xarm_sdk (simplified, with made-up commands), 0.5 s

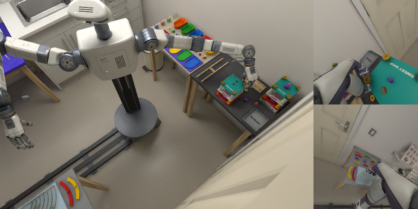R 390 -487 405, 0 0 -100, 100 0 0, 96, tips 15 -12 123, 21 106 124, 4 106 125, -13 107 122, -28 104 102. L 357 784 165, 0 0 -100, -100 -4 0, 18, tips 15 -29 124, 24 -63 126, 6 -62 125, -10 -43 56, -22 -42 51. Base. Camera 891 60 1276, -46 9 -88, 30 95 -6
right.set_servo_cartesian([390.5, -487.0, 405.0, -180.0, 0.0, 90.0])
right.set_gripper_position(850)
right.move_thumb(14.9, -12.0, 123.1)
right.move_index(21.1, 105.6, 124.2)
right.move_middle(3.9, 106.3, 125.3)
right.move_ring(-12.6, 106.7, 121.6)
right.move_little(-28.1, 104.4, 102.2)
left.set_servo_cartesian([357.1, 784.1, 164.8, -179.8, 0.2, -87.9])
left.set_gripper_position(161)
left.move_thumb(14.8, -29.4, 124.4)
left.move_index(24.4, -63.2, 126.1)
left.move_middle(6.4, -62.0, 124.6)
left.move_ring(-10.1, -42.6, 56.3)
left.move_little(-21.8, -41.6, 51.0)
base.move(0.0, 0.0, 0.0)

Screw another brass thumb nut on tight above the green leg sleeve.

right.set_servo_cartesian([390.4, -487.4, 404.9, -180.0, 0.0, 90.0])
left.set_servo_cartesian([355.4, 784.0, 164.7, -179.9, 0.1, -61.5])
left.set_gripper_position(301)
left.move_thumb(14.6, -21.4, 124.6)
left.move_index(24.6, -71.1, 125.1)
left.move_middle(6.5, -69.8, 124.9)
left.move_ring(-10.1, -40.0, 60.7)
left.move_little(-21.2, -40.6, 54.7)
